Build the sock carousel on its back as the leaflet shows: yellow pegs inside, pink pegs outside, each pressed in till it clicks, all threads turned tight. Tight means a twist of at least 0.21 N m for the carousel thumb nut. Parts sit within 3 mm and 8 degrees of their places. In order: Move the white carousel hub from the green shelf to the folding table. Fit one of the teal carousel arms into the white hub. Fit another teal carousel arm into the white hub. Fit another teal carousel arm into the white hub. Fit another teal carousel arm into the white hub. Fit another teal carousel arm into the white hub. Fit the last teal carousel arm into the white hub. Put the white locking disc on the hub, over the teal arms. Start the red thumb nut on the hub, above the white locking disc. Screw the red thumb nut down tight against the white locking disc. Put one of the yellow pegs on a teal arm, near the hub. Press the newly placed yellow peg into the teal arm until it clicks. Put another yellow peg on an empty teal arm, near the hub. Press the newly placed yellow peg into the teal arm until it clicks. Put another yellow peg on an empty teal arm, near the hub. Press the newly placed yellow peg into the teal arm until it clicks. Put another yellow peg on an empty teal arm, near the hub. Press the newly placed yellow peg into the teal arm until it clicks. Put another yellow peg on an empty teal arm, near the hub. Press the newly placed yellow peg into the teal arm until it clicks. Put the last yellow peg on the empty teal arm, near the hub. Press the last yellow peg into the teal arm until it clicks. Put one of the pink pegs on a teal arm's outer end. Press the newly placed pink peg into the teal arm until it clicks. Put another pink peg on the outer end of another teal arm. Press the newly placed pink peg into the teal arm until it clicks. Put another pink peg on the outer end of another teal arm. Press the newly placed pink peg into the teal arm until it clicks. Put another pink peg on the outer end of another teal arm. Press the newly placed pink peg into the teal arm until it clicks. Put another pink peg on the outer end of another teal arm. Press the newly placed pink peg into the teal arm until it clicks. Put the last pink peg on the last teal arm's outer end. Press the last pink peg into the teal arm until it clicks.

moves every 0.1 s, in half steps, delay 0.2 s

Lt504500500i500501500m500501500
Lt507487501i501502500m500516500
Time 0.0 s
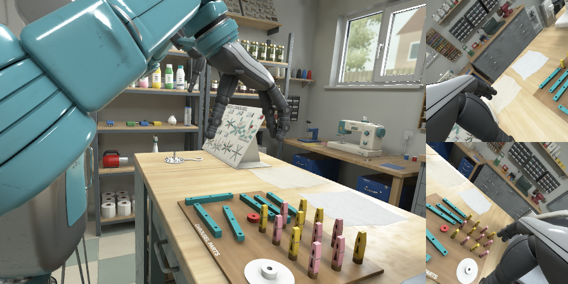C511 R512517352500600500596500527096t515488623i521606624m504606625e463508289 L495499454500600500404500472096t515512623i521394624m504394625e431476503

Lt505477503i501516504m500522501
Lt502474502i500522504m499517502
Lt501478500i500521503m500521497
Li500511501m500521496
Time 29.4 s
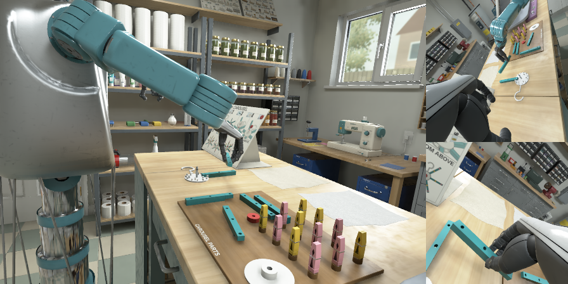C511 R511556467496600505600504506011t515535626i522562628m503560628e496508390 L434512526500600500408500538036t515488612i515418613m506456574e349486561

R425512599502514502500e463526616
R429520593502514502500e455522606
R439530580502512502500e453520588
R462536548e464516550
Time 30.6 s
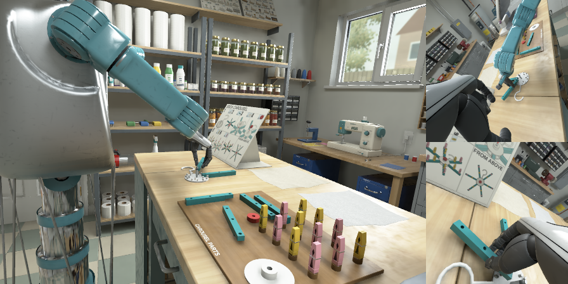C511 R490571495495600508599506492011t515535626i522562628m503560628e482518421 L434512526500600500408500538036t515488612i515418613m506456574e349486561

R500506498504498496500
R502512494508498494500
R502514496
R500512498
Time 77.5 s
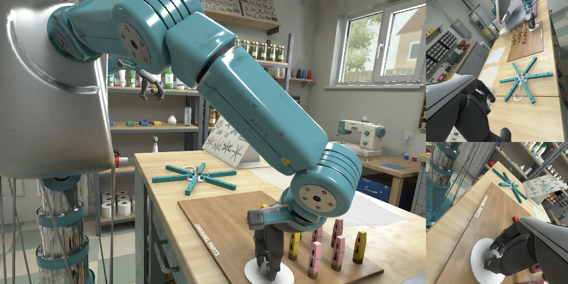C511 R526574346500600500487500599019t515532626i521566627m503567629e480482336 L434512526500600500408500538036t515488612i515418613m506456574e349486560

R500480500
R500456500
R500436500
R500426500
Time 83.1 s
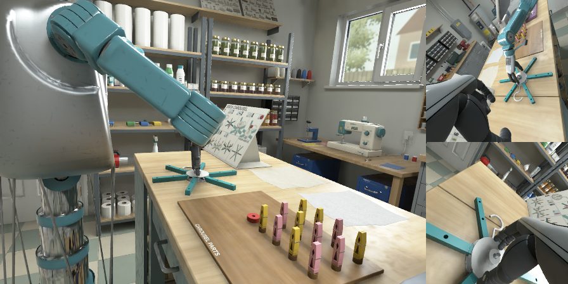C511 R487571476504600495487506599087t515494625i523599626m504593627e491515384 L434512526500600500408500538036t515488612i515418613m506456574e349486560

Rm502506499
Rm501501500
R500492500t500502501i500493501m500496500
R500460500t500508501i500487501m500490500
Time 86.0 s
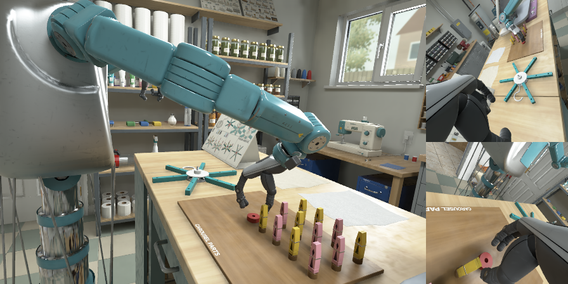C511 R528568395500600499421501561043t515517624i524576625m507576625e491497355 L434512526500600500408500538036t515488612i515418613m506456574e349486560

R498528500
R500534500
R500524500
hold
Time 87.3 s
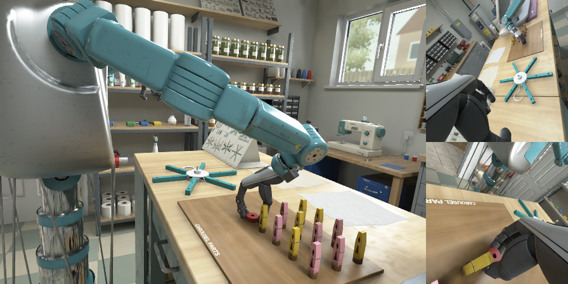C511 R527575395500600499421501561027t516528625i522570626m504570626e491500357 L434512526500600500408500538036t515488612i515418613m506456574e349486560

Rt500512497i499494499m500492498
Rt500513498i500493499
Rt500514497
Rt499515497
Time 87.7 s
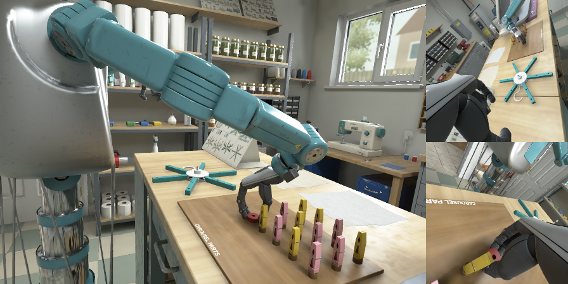C511 R527575395500600499421501561024t517527625i521567626m503566627e491500357 L434512526500600500408500538036t515488612i515418613m506456574e349486560

hold
R500500500 L504506498t501497496i500502496
R500492500 L528536488500506500500t501491495i501508495
R500478500 L552570476500510500500t502488496i502511496
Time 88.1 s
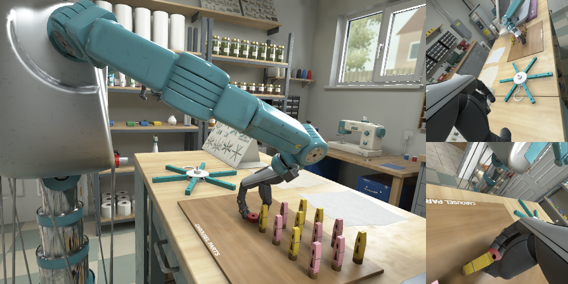C511 R527575395500600499421501561024t516528626i522567627m503567627e491500357 L434512526500600500408500538036t515488611i515418613m506456574e349486560

R502456500 L564586470500512500500t502489498i502511498
R502436500 L564586470500514500500t501490499i501509499
R500426500 L562586470500514500500t501493499
R496428506502496500500 L564588470500512498500i500505500
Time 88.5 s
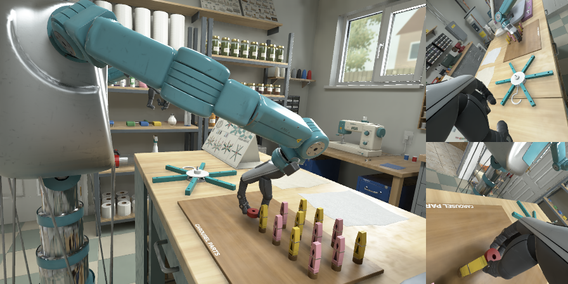C511 R528568395501600499421501561024t516528626i522567627m503567627e490496353 L445527521499600500411499545018t517476607i517430608m506456574e361496558

R482442538502478502500 L566588470500512498500t501496500i501504500
R467462572500460502500e520500532 L564588470502514498500t500503500i501504499m500500499
R455484598500446500500 L564588472502514498500i500502500m499500500
R449498610500440500500 L562584472500512498500t500499500m500500501
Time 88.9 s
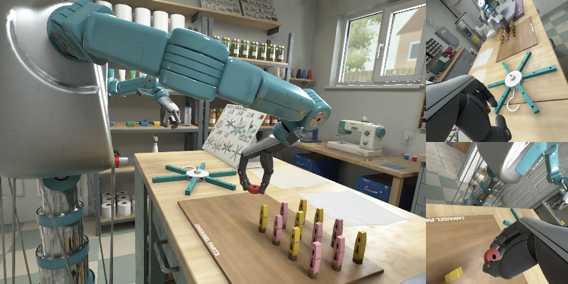C511 R525554400500600500414500552024t516528626i522567627m503567627e492492354 L459545514499600500416500554008t518469606i518436608m506456574e374506551

R445506614500438500500 L554580474500510498500t500496498i500504498m500500499
R447506614500436500500 L542576480500508498500t500499500i500501500m501500500
R445508616500436502500e521520614 L526570488t500499500i500502500
R445508616500438502500e521496622 L514560494500502498500t501495498i501505498m500500498
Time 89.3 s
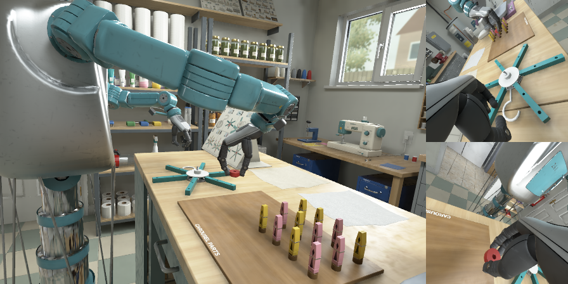C511 R514554424501600500400501509024t516528626i522567627m503567627e498499373 L471563508500600500421500561007t518469606i518439607m506457574e386513542

R445506614500438500500e515482626 L506536500t500499500i500499500m499500501
R447506614500438500500e503474634 L500512500t500500501
R447506614502438500500e489472640
R447508612502438498500e473472642
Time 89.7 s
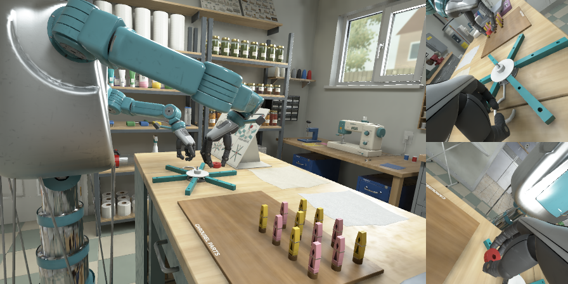C511 R502555449500600500407500462024t516528626i522567627m503567627e500497401 L474574507500600500422500562004t518467605i518441606m506457573e387517539

R449518604500442498500e453486636
R457528592500450500500e439500620
R472530556502470500500e455510572
R490528518
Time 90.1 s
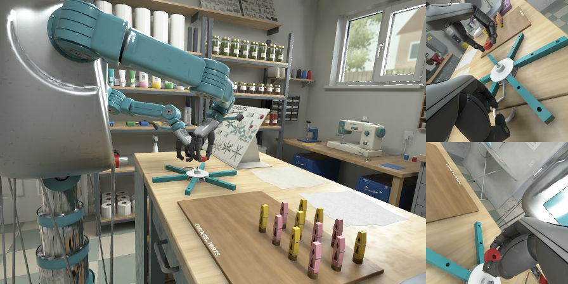C511 R491559472500600500433500426024t516528626i522567627m503567627e490493430 L474574507500600500422500562006t518468607i518438607m506457575e387517539

R500518500
hold
hold
hold
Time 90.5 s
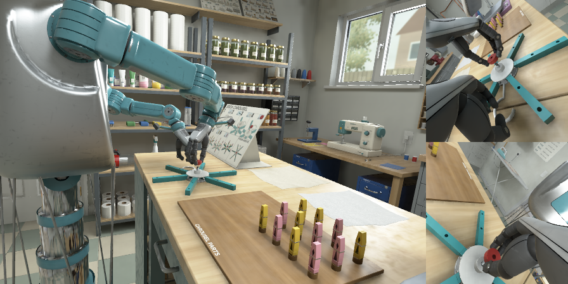C511 R489563476500600500439500420024t516528626i522567627m503567627e488495434 L474574507500600500422500562006t518468607i518438607m506457575e387517539

R502504500 L500512502
R504508502502498500500 L500526504500500502500
R502512504 L498534502
R500512502 L498534500
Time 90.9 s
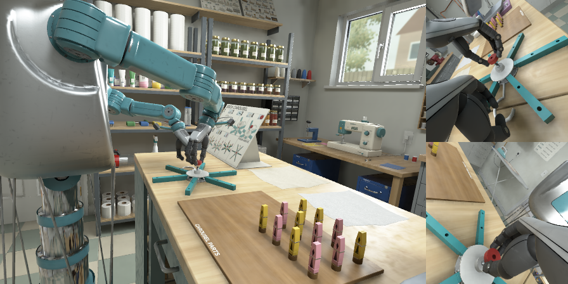C511 R489564477500600501439501420024t516528626i522567627m503567627e487496434 L474575508500600500422500562006t518468607i518438607m506457575e387517538

R500510500 L500528500
R502508498 L500516500
R502508500 L500508500
R500508500
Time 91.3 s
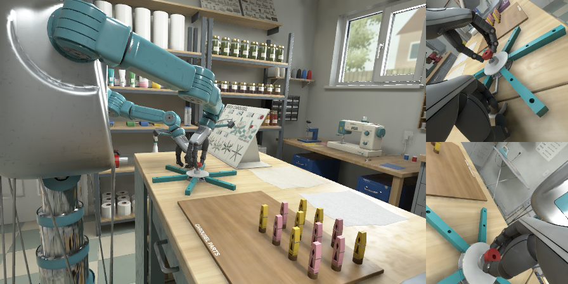C511 R489566477500600501440501420024t516528626i522567627m503567627e486497434 L473582508499600500422500562006t518468607i518438607m506457575e388519536

R498506500
hold
hold
Rt498503498m500494498 Lt500495500i500504501
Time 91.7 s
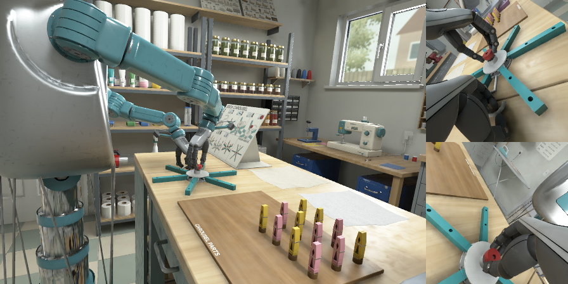C511 R489567477500600501440501420024t516528626i522567627m503567627e486497435 L473582508500600500422500562006t518468606i518438607m506457575e388520536

R500500500500498500500
Rt497504498 Li500505500
R500500500500508500500t498509498 Lt500501500i501505500
R500500500500546500500t499511498m501496499 Lt500503500i501505500
R500500500500584500500t499511498 Li501505500
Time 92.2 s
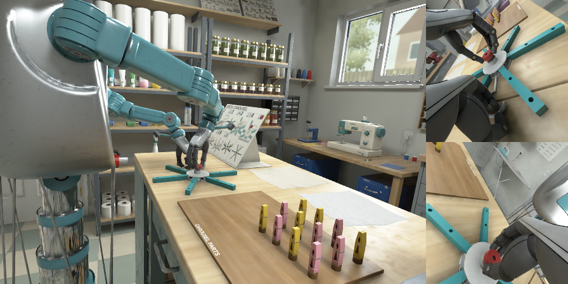C511 R489568477500600501440501420025t514525625i522565626m503565626e486497434 L473582508500600500422500562000t518464607i518442608m506457574e388519536

R500500498500602500500e536512434 Lt500501500i500501500
R500500498500604500500 Lt500497499i500501499m500500499
R502500498500606500500t502509499 Lt500495498i500503498m501500497
R502502498500606502500t503510499e531514396 Lt501494497i501504497
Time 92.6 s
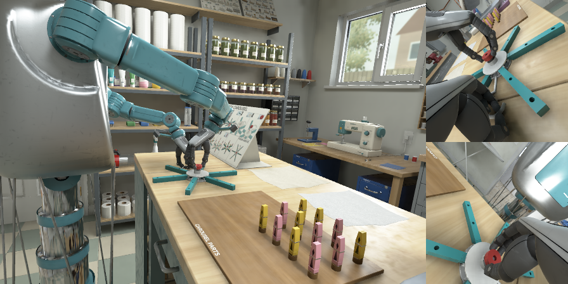C511 R489568477502600500405502469024t511526625i522565626m503566627e493500422 L473582508500600500422500562000t518467607i519446608m506457574e388519536

R500500498502606502500t504510499 Lt500498499i500502499m500500497
R500500496502604500500m500495499 Lt500497499i500504498m500500497
R500502496500602500500t505510499e511496404 L500500500i500505498m500500497
R500502496500598500500t505510498 Lt500496498m500500497
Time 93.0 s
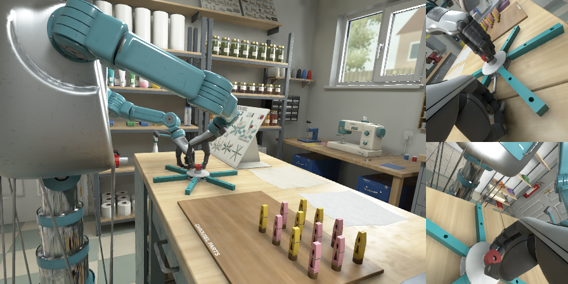C511 R489568477502600499411502545024t512526625i522565626m503567627e498503400 L473582508500600500422500562000t518464605i519446607m506457571e388520536

R500502496500592500500 Li501506497m500500497
R498504496502586500500e490516446 Lm500500497
R496504498502584500500e482536456 Lm500500497
R498502498500584500500 Lm500500497
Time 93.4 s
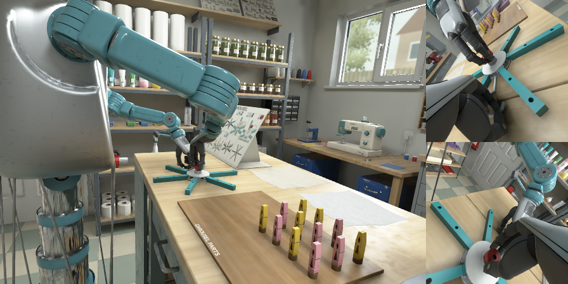C511 R488568477501600498461502592024t515528625i522567627m503567627e498502386 L473582507500600500422500562000t518463605i519446608m507457567e388519536

R500502498500584500500
R500502500500592500500 Lm500499498
R500502500500600498500
R500502502500606498500
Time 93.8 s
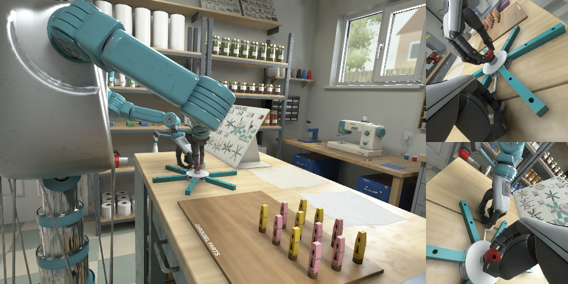C511 R488568477499600499523502597024t516528625i522567627m503567627e494512383 L473582507500600500422500562000t518463605i519446608m507456564e388520536

R502502502500608498500
R502502502498606498500
R502502500498604498500e453542586
R500502500498584498500
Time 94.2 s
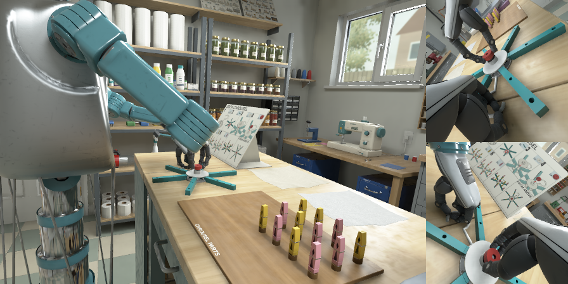C511 R488568477498600500579501561024t516527626i522567627m503566627e487522390 L473582507500600500422500562000t518463605i519446608m507456563e388520536

R500502500498558498500
R500502500498544500500t499507499
R500502500498540500500t499508498e490498538
R496500504500538500500t499510498e536452542
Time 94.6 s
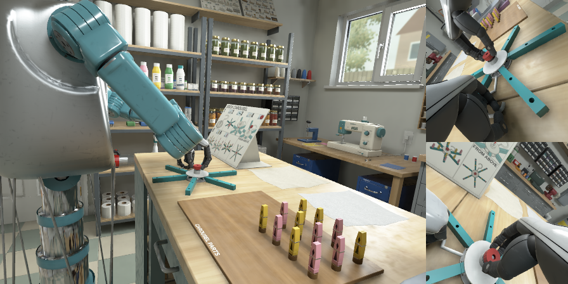C511 R488568477499600500600501500024t516527626i522566627m503566627e477529407 L473582507500600500422500562000t518463605i519446608m507456563e388520536

R500500500500528500500t499511498e554432536
R504500498498514500500
Rm500495499
R500502498500500500500
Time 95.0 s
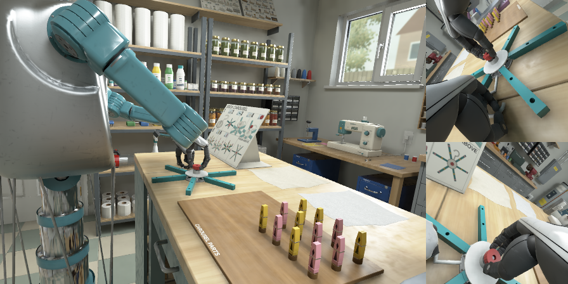C511 R488568478499600500597501476024t514526626i522565626m503565627e483520414 L473582508500600500422500562000t517464605i519447608m507456563e388519536

R502502498
Rt500505499
Rt500503499i500498499m500498499
R500502498500502500500t500501500i500501500m500501500
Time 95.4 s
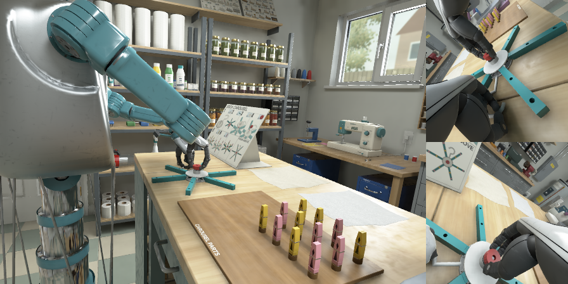C511 R488568478499600500597501475025t514525626i522565626m503565627e483520414 L473582508500600500422500562000t517464605i519447608m507456563e388519536

Rt501500500m500502500
R500500500500498500500t500499500i500502500m500503500 Lt501496499i502506496
R502500500500468500500t500498500i500502500m500503500e522484480
R502500500500426500500t500497500i499504500m499504500
R500500500500398500500t500494499i500508500m501507499
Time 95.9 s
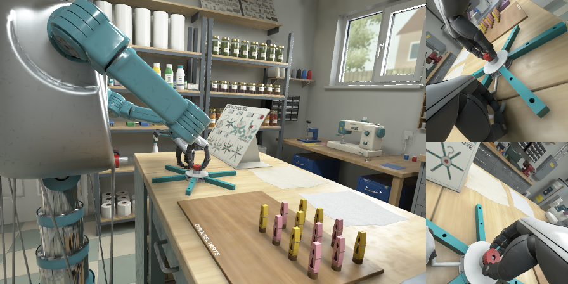C511 R488568478499600500598501478028t514523626i522567626m503567627e485519412 L473582508500600500422500562000t518464606i520447608m507456563e388520536

R500500498500388500500t500494498i501506499m502506498e547452414
R500500500500388500500t500497498m503504498
R498498500500388502500t501501499i502501499m503501499
R498498500502386502500i501500500e532438436
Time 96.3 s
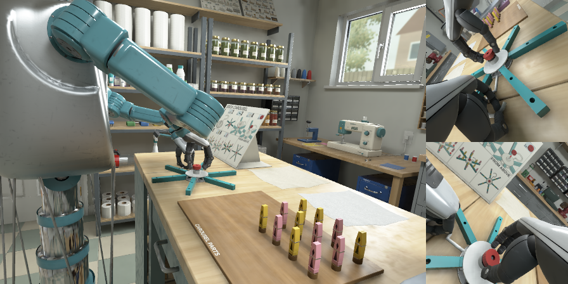C511 R488568477500600499587501549041t514518625i522574626m504574626e495510395 L473582508500600500422500562000t518464606i521447608m507456563e388519536

R498498500502386502500
R500498500502400502500e526428486
R502496502502422502500
R502496500502436502500
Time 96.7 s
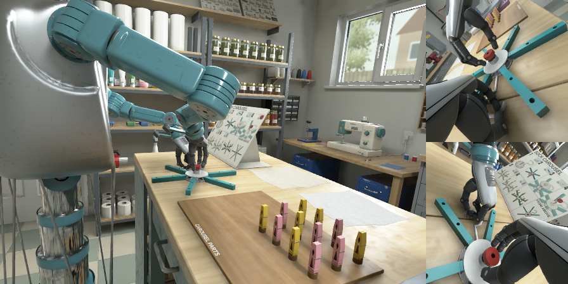C511 R488569477500600498532502595040t515519624i524574625m506574625e499500387 L473582508500600500422500562000t518464606i521447608m507456563e388520536

R500498500502440502500
R504498502502442500500
R502498504500444500500
R500498502500444500500e492532512
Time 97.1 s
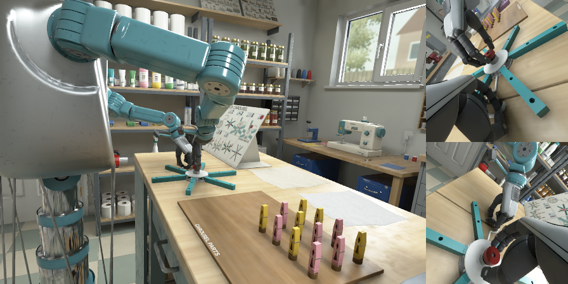C511 R488568477501600499475501597040t515519624i524574625m506574625e503487391 L473582508500600500422500562000t518464606i521447608m507456563e388519536

R498500500500438500500e486554514
R500502498500420500500
R500500498500400502500
R500498502500390502500
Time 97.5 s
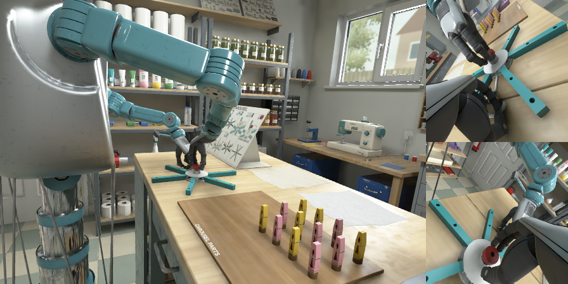C511 R488568477501600499441501581040t515519624i524574625m506574625e502493394 L473582508500600500422500562000t518464606i521447608m507456563e388519536

R498500502500388500500
R500500500500388498500
R502500500500396498500e463488602
R502500500498434498500
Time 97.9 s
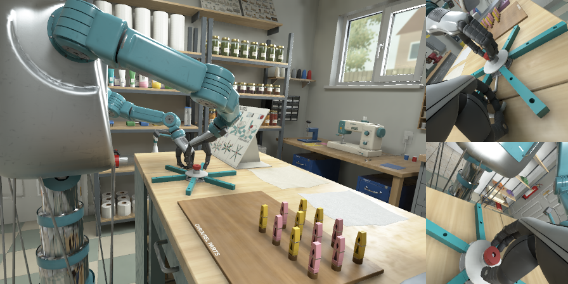C511 R488568477499600501400499506040t515519624i524574625m506574625e495498418 L473582508500600500422500562000t518464606i521447608m507456563e388519536

hold
R502500498498496498500
hold
hold
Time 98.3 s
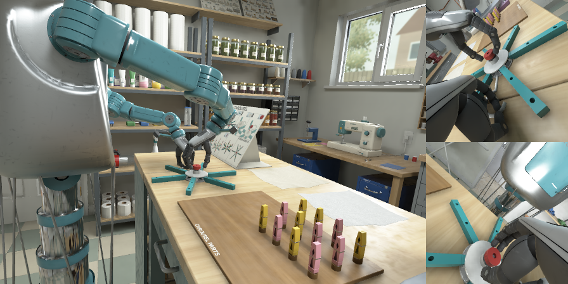C511 R488568477499600500406499467040t515519624i524574625m506574625e492497426 L473582508500600500422500562000t518464606i521447608m507456563e388519536

R496502500500498498500t500502500i500497500m500497500
R494502500500496498500t500508500i500491500m500492500
Rt500511500i500488500m500488500
R498500500t500510500i500495500m500495500
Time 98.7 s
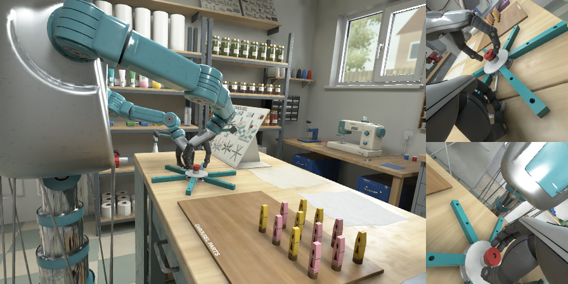C511 R488568477500600500406500466037t515520624i524572625m506573625e492497426 L473582508500600500422500562000t518464606i521447608m507456563e388519536

R500500500500502500500t500499500m500499500
R500500500500510500500t500503499i500498499m500498499 Lt501496499i500507495
R500502498500548500500t500507498i499495499m500495498
R500502498500588500500t501510498i499495499
